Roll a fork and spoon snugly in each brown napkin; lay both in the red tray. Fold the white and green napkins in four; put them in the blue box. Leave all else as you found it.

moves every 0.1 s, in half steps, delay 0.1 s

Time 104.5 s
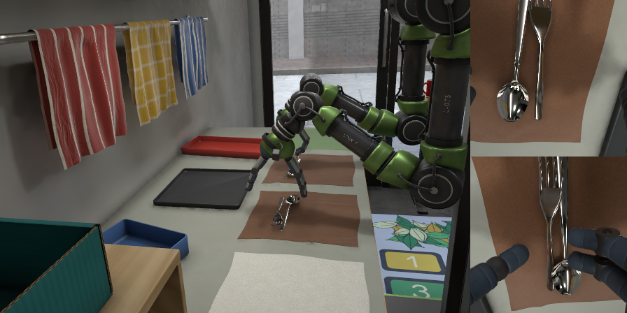C519 R541618580500600499597499475044t500468641i512529641m488529642e635598567 L520615502494600494403495524126t500575646i512426647m488426647e607598459

Rm500536501
Rt500484498i500519497m500519497
Rt500492498i500506498m500506498
hold
B500499500
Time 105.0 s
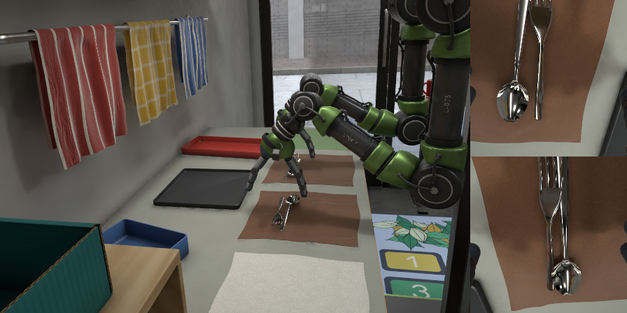C519 R541618580501600499597499475126t500427646i512573647m488573647e635598567 L520615502494600494403495524126t500575646i512426647m488426647e607598459

B499492500
B496480500
B493466499
B491453500
B490445500
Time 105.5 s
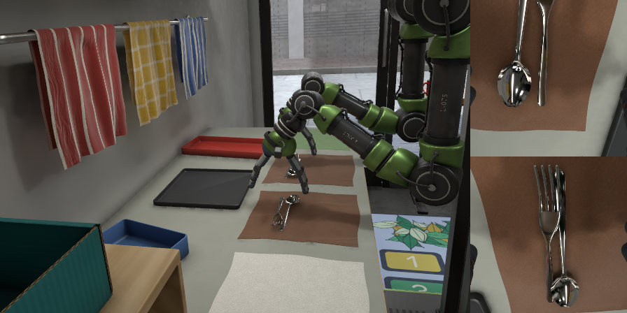C519 R543618586501600500597499474126t500425646i512574647m488574647e639598574 L522616508494600495403496524126t500575646i512426647m488426647e610598467

B488442498
B487443497
B488449498
B490459498
L494506499500500500500 B493470499
